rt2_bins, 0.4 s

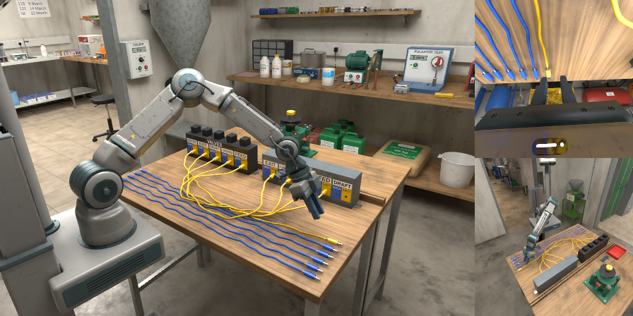R 567 -386 82, 11 -47 -87, 97 23 0, 22. Base. Camera -186 -860 664, 61 68 -41, 73 -68 -4

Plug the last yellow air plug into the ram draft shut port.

0 125 89 110 129 129 116 203 128 128 128
